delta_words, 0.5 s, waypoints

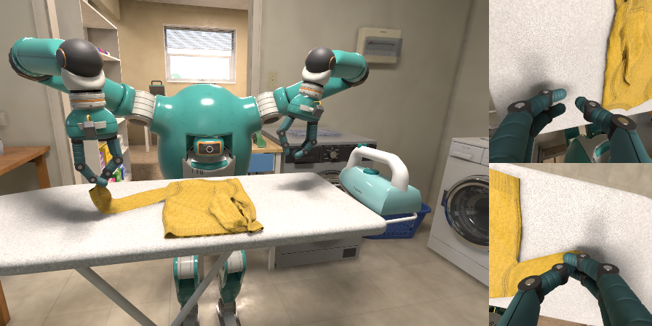R -293 197 540, 3 100 2, -88 4 -47, 0, tips 0 0 144, 12 -2 144, -12 4 147. L 132 169 718, -24 97 -4, -96 -24 -15, 12, tips 0 15 145, 12 -14 146, -12 -14 146. Camera 1165, 1 28 96, 100 -2 0

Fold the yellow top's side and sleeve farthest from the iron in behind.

R right 56 up 20 away 9 tipaway 1 cw 13 tipright 1t500523485i500485491m500479488 L right 0 open 1t500501500i500500500m500500500
